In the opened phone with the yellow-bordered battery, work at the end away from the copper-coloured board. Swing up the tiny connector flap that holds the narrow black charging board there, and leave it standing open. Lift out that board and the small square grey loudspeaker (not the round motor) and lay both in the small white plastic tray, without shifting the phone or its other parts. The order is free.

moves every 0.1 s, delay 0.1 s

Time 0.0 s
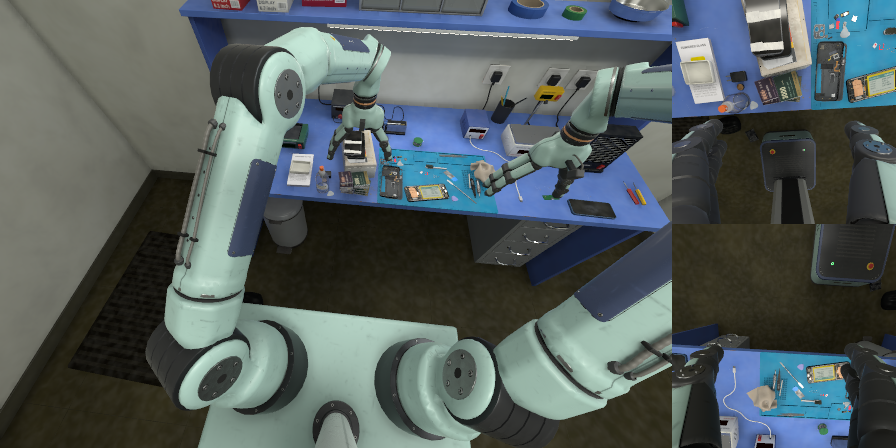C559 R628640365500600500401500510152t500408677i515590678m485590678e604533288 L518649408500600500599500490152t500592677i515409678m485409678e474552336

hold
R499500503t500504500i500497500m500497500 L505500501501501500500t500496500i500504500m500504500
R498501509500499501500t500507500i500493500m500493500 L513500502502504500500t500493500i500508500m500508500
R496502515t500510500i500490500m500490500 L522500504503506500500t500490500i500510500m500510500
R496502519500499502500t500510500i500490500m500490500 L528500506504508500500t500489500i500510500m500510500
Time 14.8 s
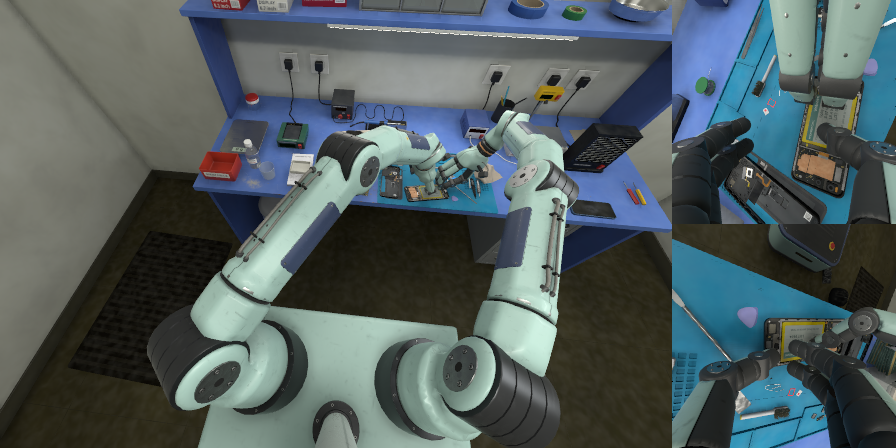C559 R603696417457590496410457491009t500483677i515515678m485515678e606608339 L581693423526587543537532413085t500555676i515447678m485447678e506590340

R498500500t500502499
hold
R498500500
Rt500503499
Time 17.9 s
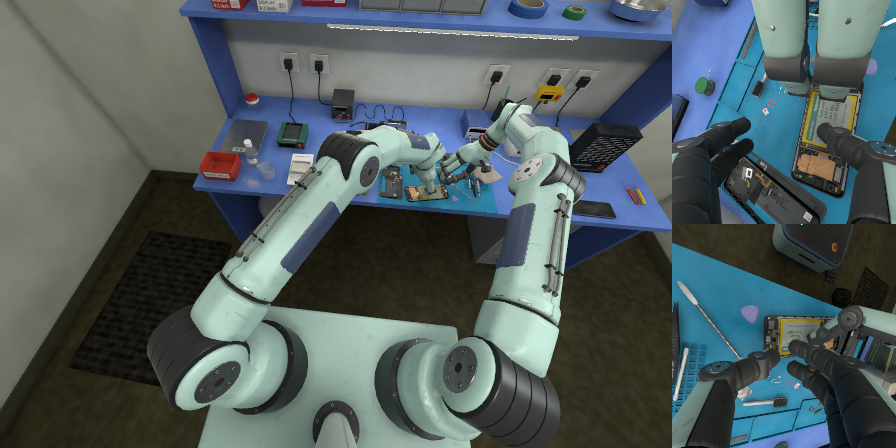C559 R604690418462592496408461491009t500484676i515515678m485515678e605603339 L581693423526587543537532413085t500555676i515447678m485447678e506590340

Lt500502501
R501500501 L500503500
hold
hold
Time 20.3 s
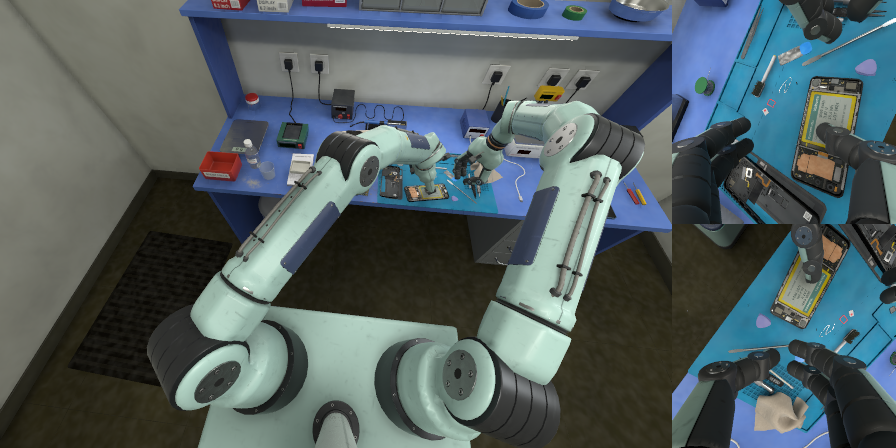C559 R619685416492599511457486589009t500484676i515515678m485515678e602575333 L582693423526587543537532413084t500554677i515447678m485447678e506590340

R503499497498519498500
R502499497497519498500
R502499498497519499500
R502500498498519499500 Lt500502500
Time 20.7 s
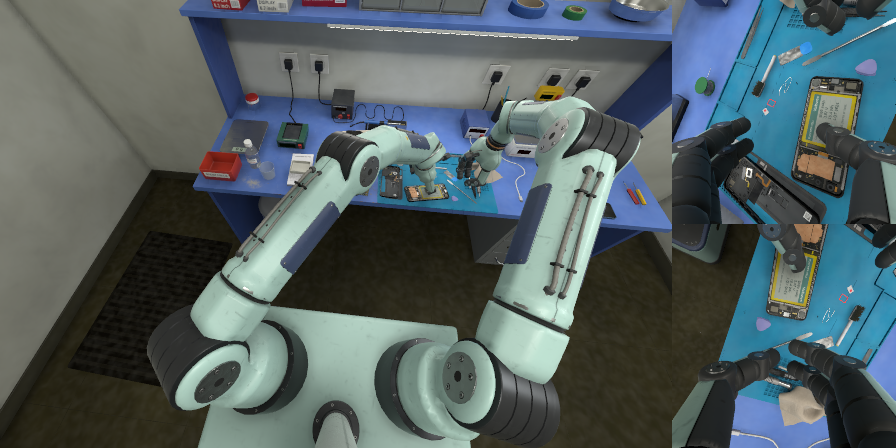C559 R620685414497600509484490598009t500484676i515515678m485515678e598574334 L582693423526587543537532413084t500554677i515447678m485447678e506590340

R501500498498519499500
R499500497498520499500
R499500498499520499500
R499501498499519500500 Lt500502500
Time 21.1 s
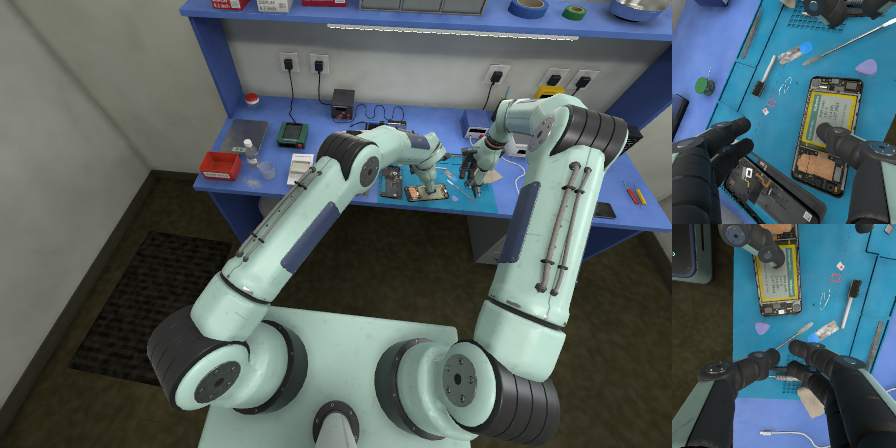C559 R620685413501600507512493599009t500484676i515515678m485515678e593573335 L582693423526587543537532413085t500554677i515447678m485447678e506590340

R499501497499519500500
R499502497500519500500
R499502498500519500500
R498502498500520500500
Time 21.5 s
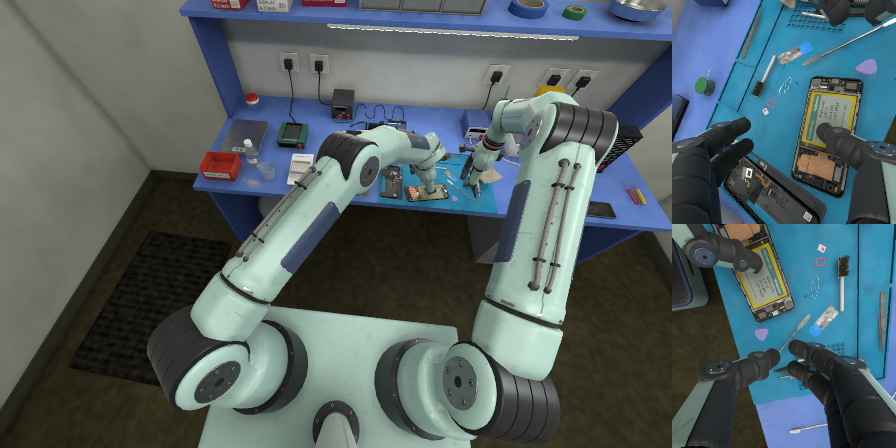C559 R620685412502600506536493593009t500484676i515515678m485515678e591572336 L582693423526587543537532413085t500554676i515447678m485447678e506590340

R497502498500520500500
R498502498500519500500
R497503498499519501500
R497504497499519500500
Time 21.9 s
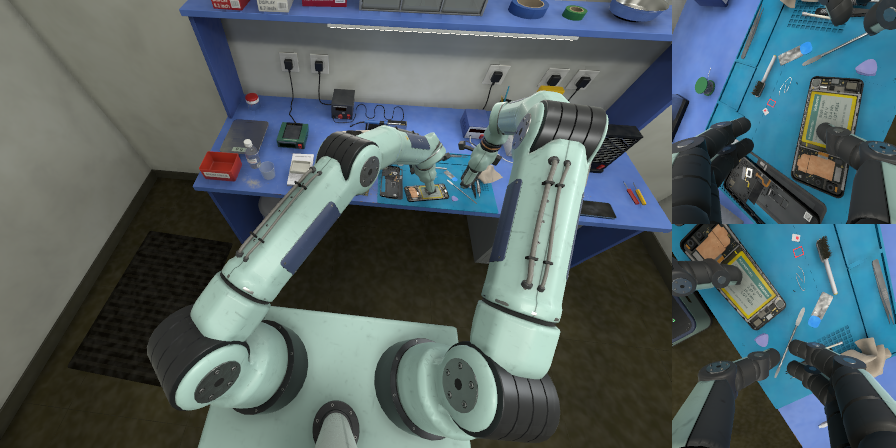C559 R619686411504600505561494579009t500484676i515515678m485515678e588572337 L582693423526587543537532413085t500554676i515447678m485447678e506590340

R497504497500519500500
R496504498500520500500
R496504498500520500500
R496504498500519500500
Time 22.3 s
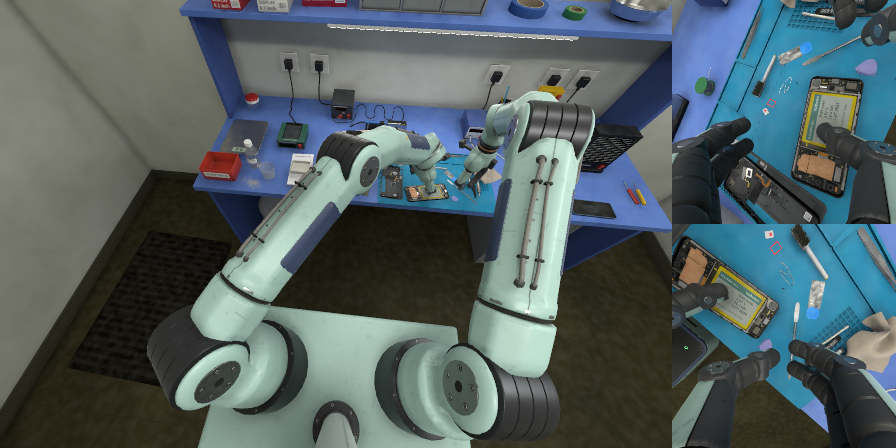C559 R618688410504600504581494558009t500484676i515515678m485515678e584572338 L582693423526587543537532413085t500554676i515447678m485447678e506591340

R495504498500519500500
R495505498499519500500
R494506498499520500500
R494505498500519500500
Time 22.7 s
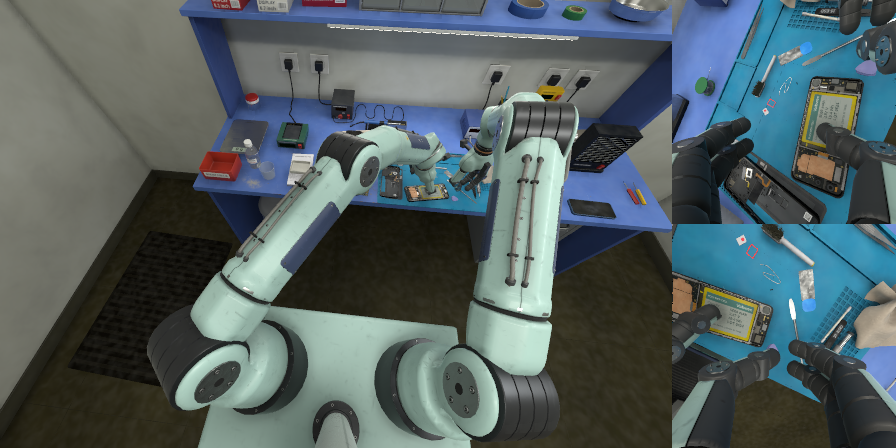C559 R616689409505600502594495533009t500484676i515515678m485515678e580573340 L582693423526587543537532413085t500554676i515447678m485447678e506590340

R495504498500515500500
R497503499500510500500
R498502500500505500500
hold
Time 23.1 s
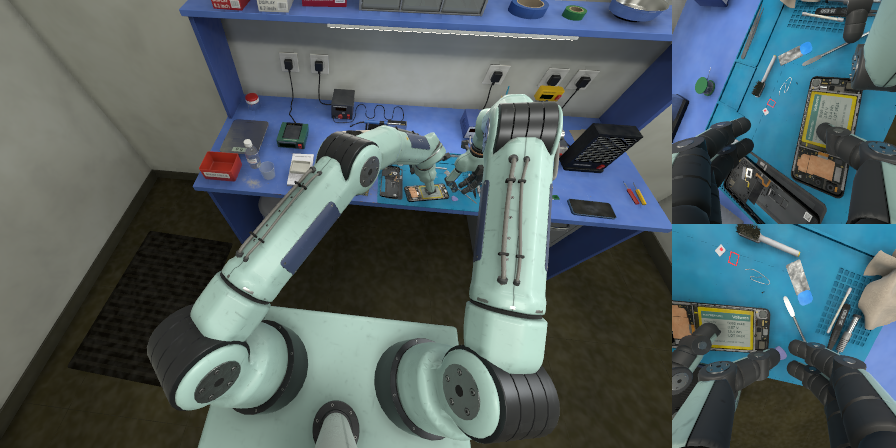C559 R614691409505600501599495511009t500484676i515515678m485515678e576575341 L582693423526587543537532413085t500554676i515447678m485447678e506590340

hold
hold
R488507500500501500500
R477513501500502499500
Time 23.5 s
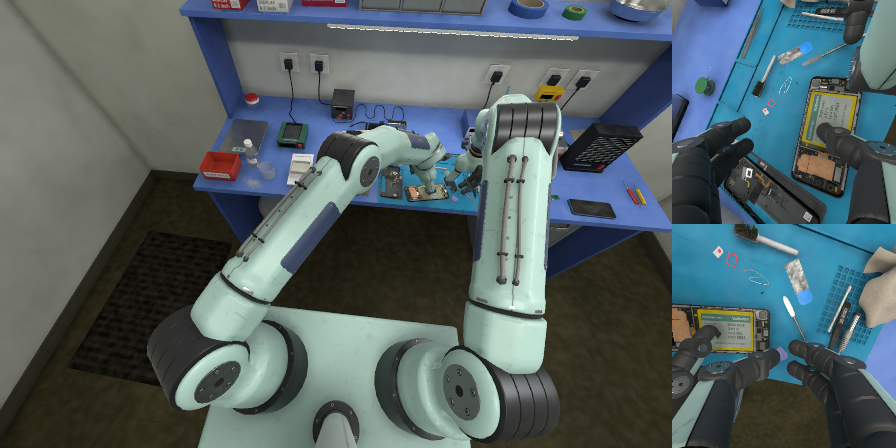C559 R613692408505600501599495510009t500484676i515515678m485515678e576575341 L582693423526587543537532413085t500554676i515447678m485447678e506590340

R480511501500502499500 Lt500502501
R493504501500501499500
hold
hold
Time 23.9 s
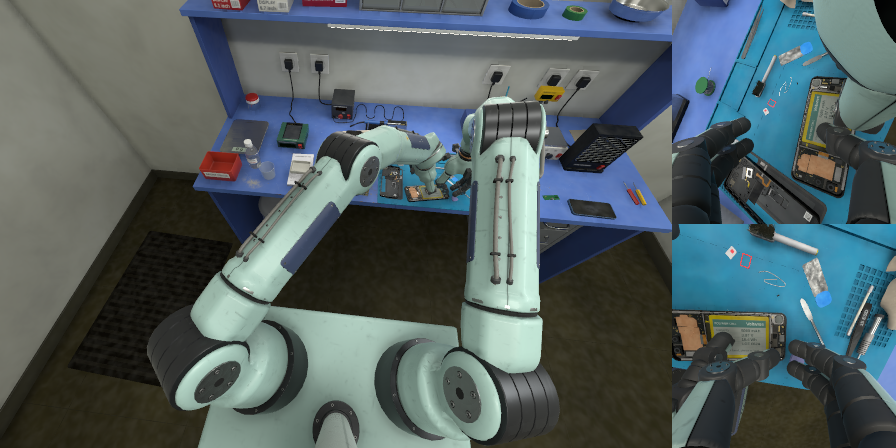C559 R607695409507600500599493508009t500484676i515515678m485515678e572575342 L582693423526587543537532413085t500554677i515447678m485447678e506590340

L499504500t500502500
R500500500
hold
R500501500
R500502500500498500500
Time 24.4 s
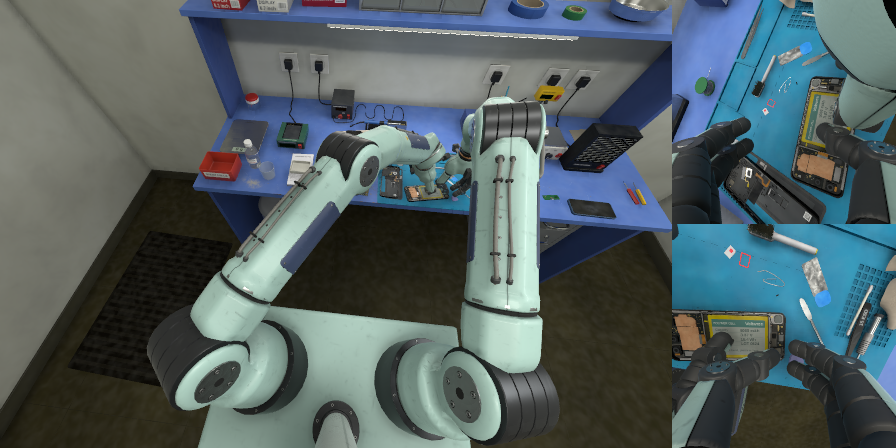C559 R607695409507600500599493508009t500484676i515515678m485515678e572575342 L582693423526587543537532413084t500554677i515447678m485447678e506590340

R500504499 L500503500
R500505499
R500504500
R500503501
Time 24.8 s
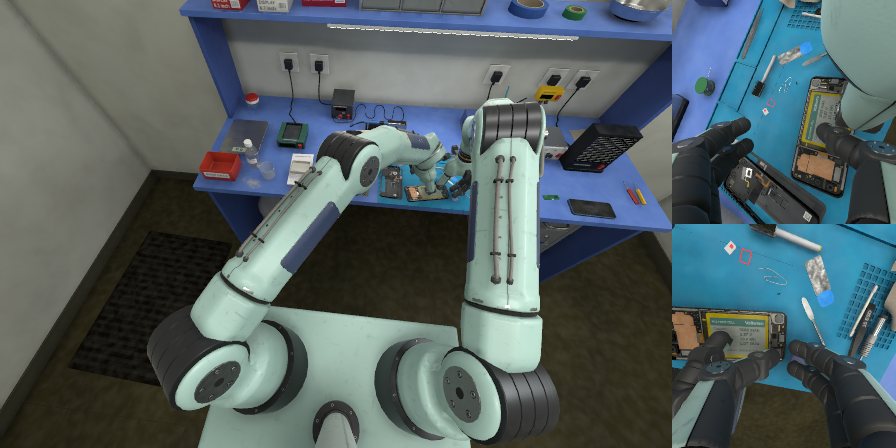C559 R607697408507600500599493510009t500484676i515515678m485515678e572576342 L582693423526587543537532413084t500554677i515447678m485447678e506590340

R501502501
R502502500
R503502500
R503501500
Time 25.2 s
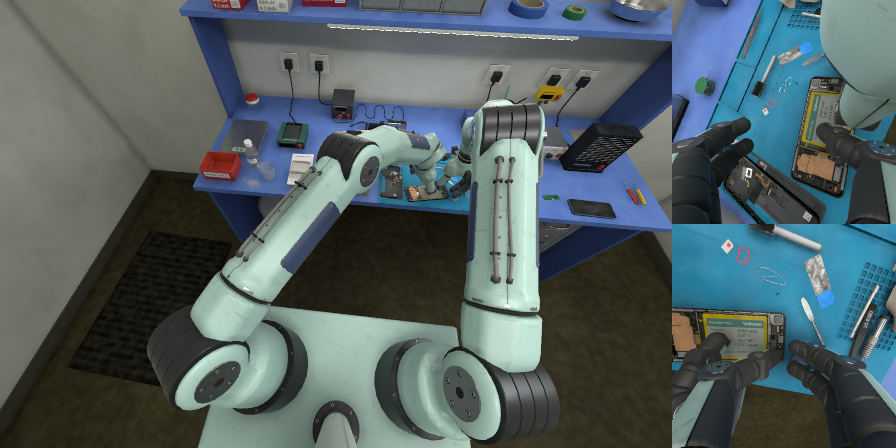C559 R608698408507600500599493510009t500484676i515515678m485515678e572577343 L582693423526587543537532413084t500554677i515447678m485447678e506590340

R503501501
L499504500
R501500500 Lt500503499
R501499500
R501498500
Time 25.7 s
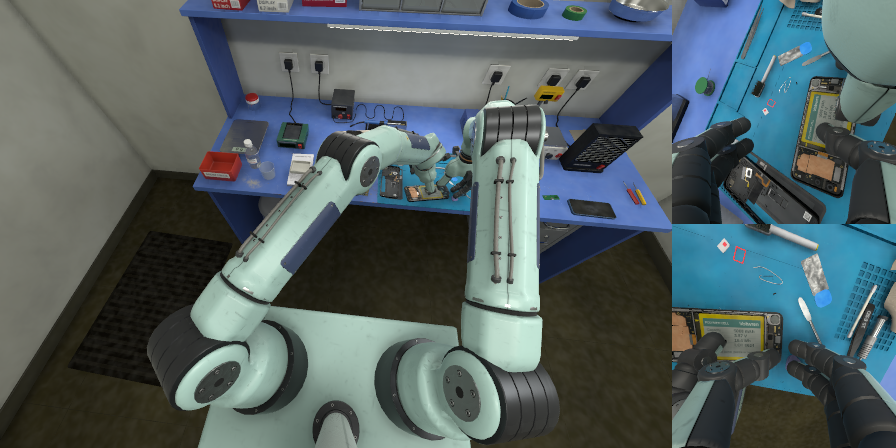C559 R609698409506600500599494510009t500483677i515515678m485515678e573577343 L582693423526586543537532413084t500554676i515447678m485447678e506590340

R501497500 Lt500503500
R501497500
R501497500
R501497500t500502500 Lt500502501
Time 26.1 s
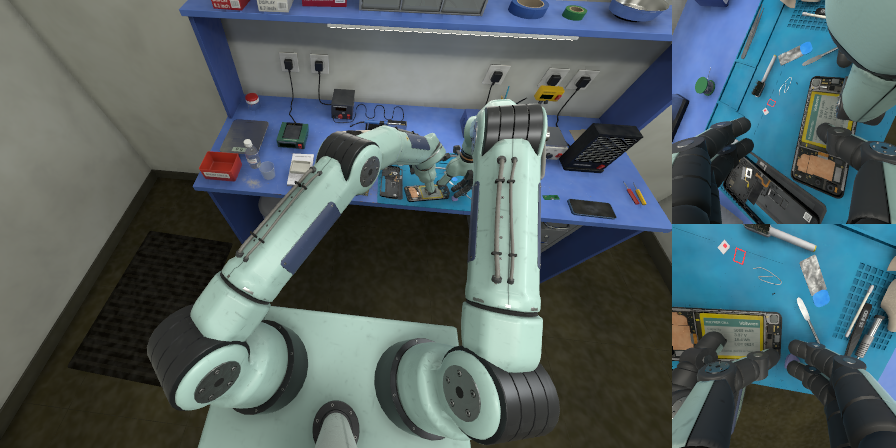C559 R609697409506600501599494510010t500482677i515515678m485515678e573576342 L582693423526586543537532413085t500554676i515447678m485447678e506590340

R501498500
R501498500
R502499501t500502499
R503499501t500502499
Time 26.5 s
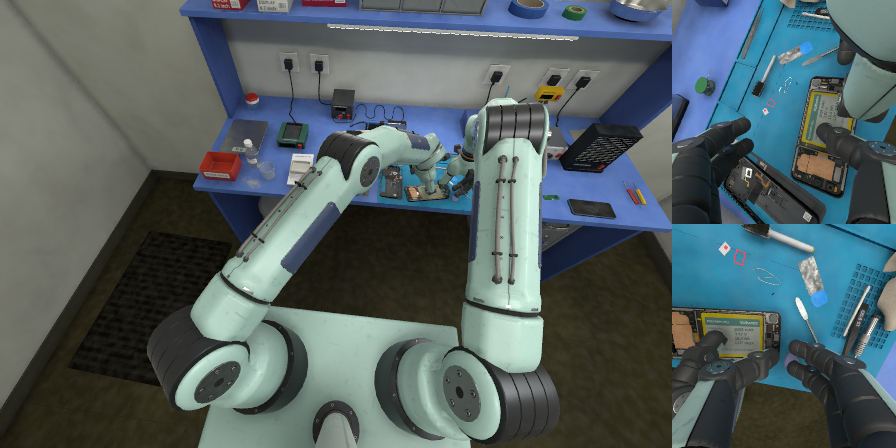C559 R609696409506600501599494510010t500483677i515515678m485515678e573576342 L582693423526586543537532413084t500554676i515447678m485447678e506590340

R503500500t500502499 Lt500503501
R504501500
Rt500502499
R503501500
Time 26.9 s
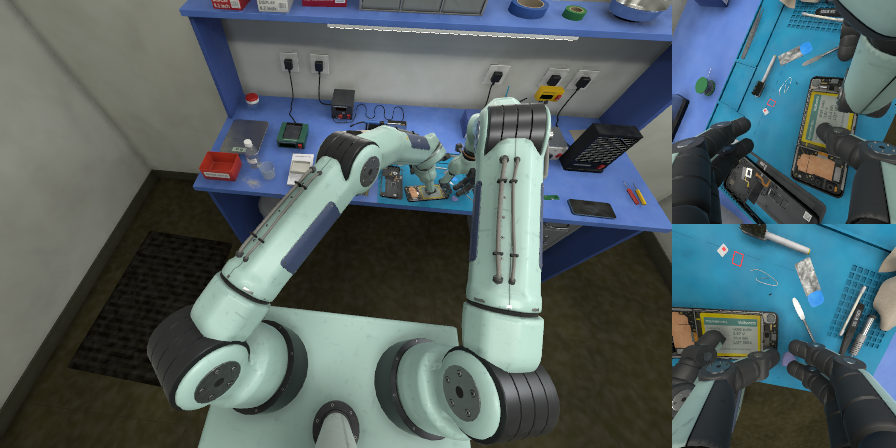C559 R611695409506600501599494509008t500484676i515515678m485515678e574576342 L582693423526586543537532413084t500554677i515447678m485447678e506590340

Rt500501500
R500500501
R500499501t500500501 Lt500503500
R500498500t500499501
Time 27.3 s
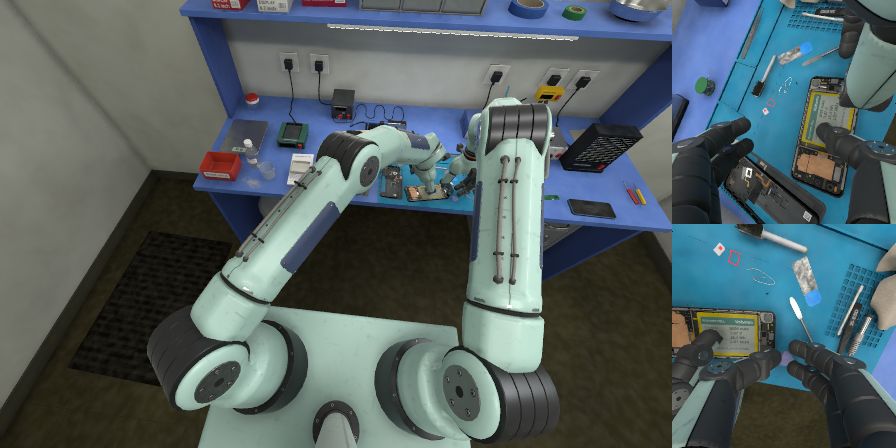C559 R611695409506600500599494509007t500485676i515515678m485515678e574576342 L582693423526586543537532413084t500554677i515447678m485447678e506590340

R500497500 L500503500
R499497500t500499500
R499497501t500499500
R499496500
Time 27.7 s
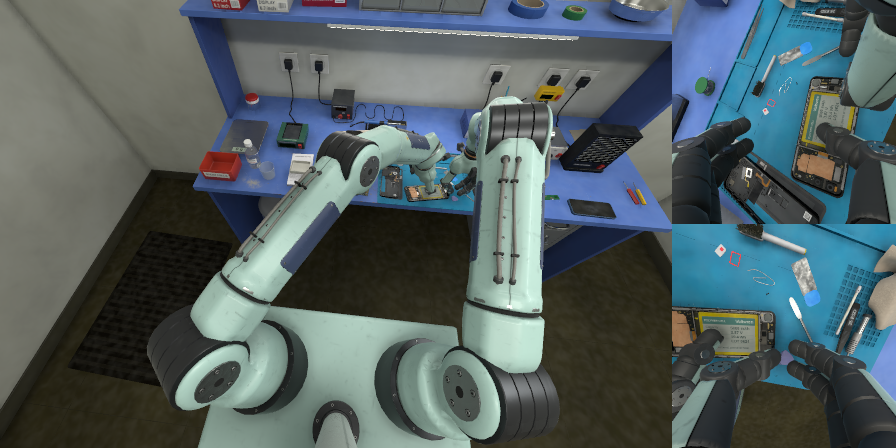C559 R611694409507600500599493510008t500484677i515515678m485515678e574575342 L582693423526587543537532413084t500554677i515447678m485447678e506590340

R498495500 L500504500
R495496499500500502500
R494498499500500505500 L499503500t500503499
R494501499499500507500
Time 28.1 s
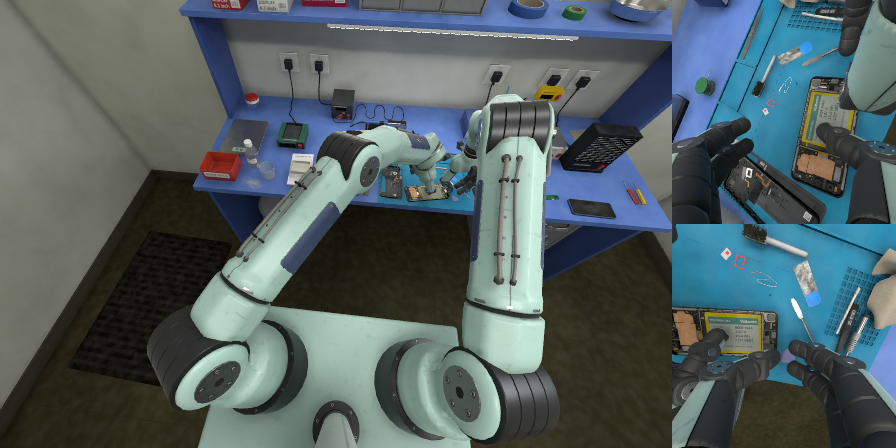C559 R610692409506600501599494510008t500484677i515515678m485515678e574574341 L582693423526587543537532413084t500554677i515447678m485447678e506590340

R495503499499500507500
R497502499500500505500 L500503500t500502500
hold
R500500500 Lt500502501
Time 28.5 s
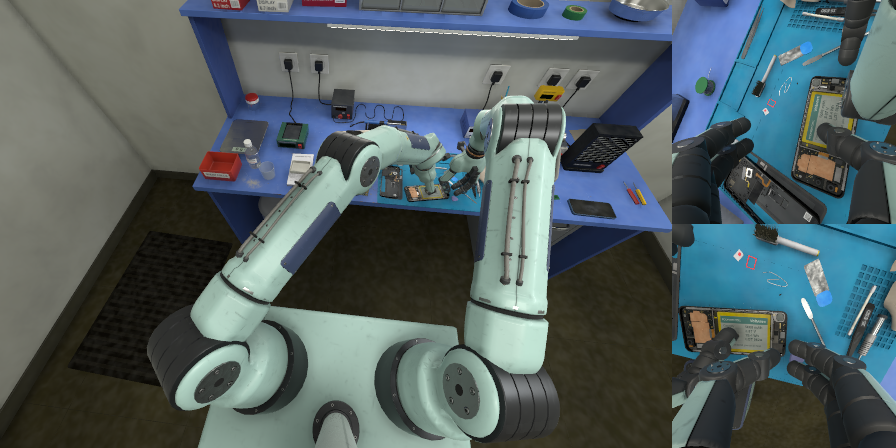C559 R607693408497600500599503510008t500484677i515515678m485515678e578575341 L582693423526586543537532413085t500555676i515447678m485447678e506590340

R500501500
L499504500t500502501
hold
L500504500
R500501500
R500503499503500498500
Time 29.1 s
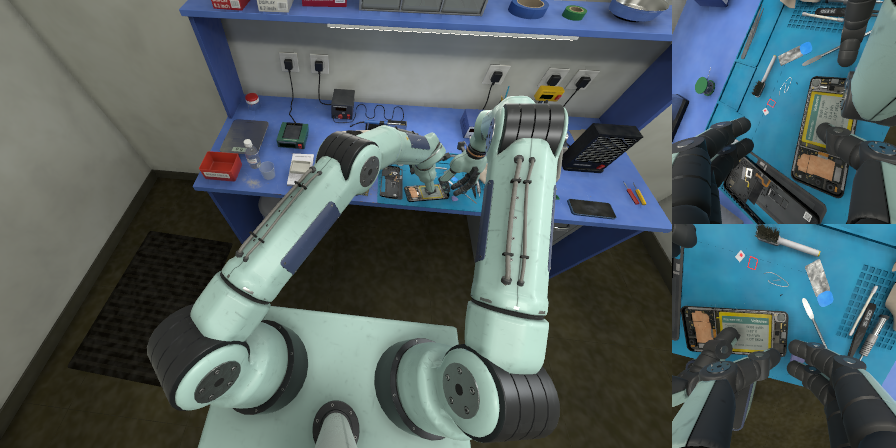C559 R608693408496600500599504510008t500484677i515515678m485515678e579575341 L582693423526587543537532413085t500554677i515447678m485447678e506590340

R499506499506500497500
R499507500505500498500 L499503500
R500508500
R500508500 L500504500
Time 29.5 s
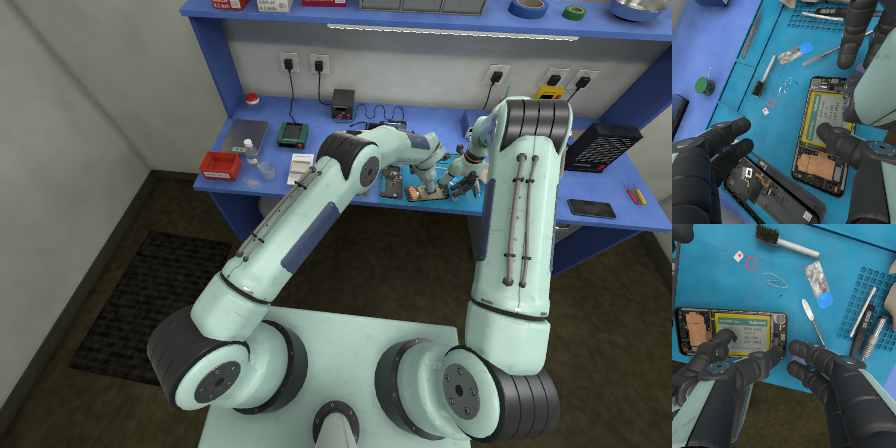C559 R607695408499600506600500510008t500484677i515515678m485515678e578572340 L582693423526587543537532413085t500554677i515447678m485447678e506590340

R500507500
R500504501 Lt500502500
R500503500t500502500i500498500m500498500
R499502500t500505500i500494500m500494500
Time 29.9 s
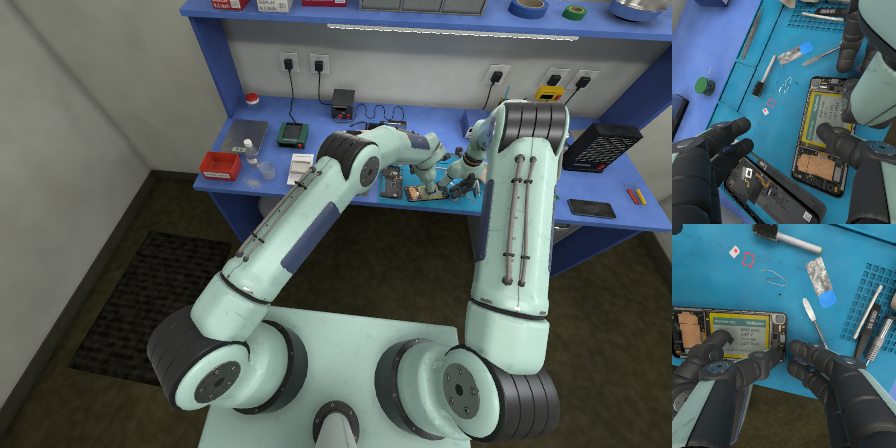C559 R608698408499600506600500510008t500484676i515515678m485515678e578574340 L582693423526587543537532413084t500554677i515447678m485447678e506590340

R498502500
Rt500505500i500494500m500494500
Rt500501499i500498499m500498499
Rt500504498i500497498m500496498
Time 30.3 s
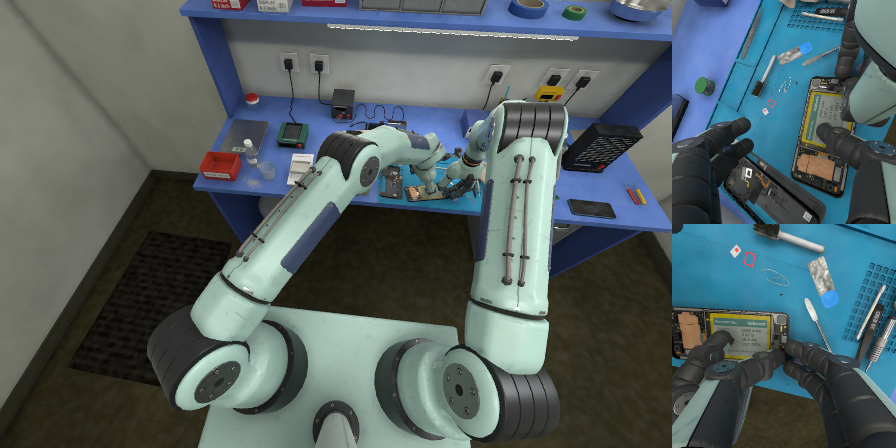C559 R607698408499600506600500510000t500489677i515509679m485510679e578574340 L582693423526587543537532413084t500554676i515447678m485447678e506590340

Rt500506497i500495497m500494497
Ri500496498m500495498
hold
hold
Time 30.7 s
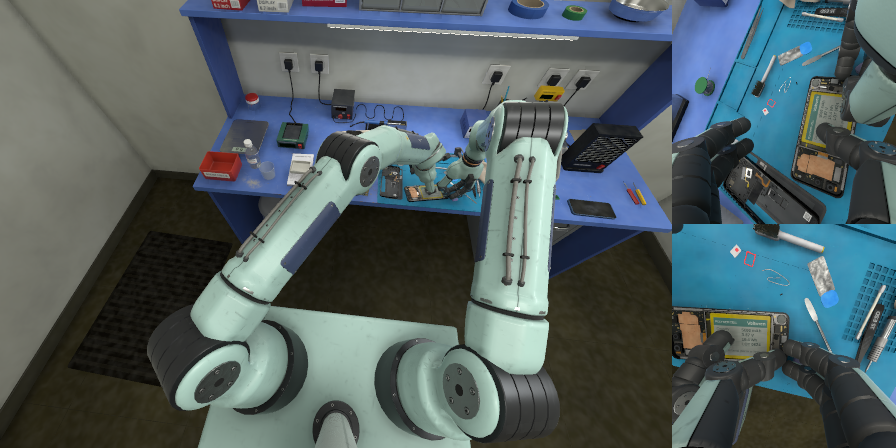C559 R607698408499600506600500510000t500491676i515508677m485508678e578574340 L582693423526587543537532413084t500554676i515447678m485447678e506590340

R500499500
R500498500
R500495500
R500493500
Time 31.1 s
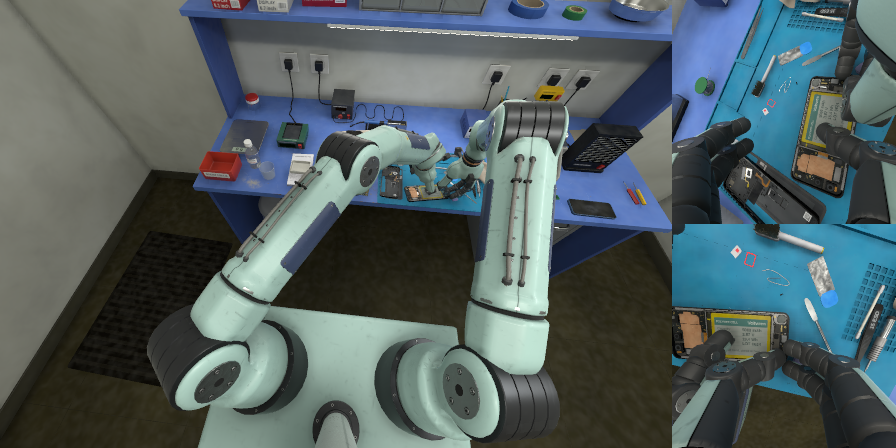C559 R607698408499600506600500510000t500491675i515507677m485508678e578574340 L582693423526587543537532413084t500554676i515447678m485447678e506590340

R500490501
R500488501
R500487501 Lt500503501
R500489500
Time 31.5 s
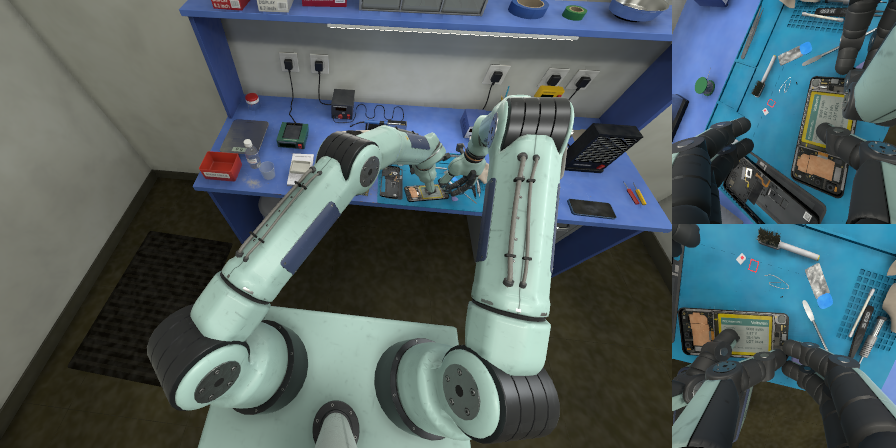C559 R607693408499600506600500510000t500491675i515507677m485508677e577571339 L582693423526587543537532413084t500554676i515447678m485447678e506590340

R501493500i500497499
hold
hold
hold
L500500500
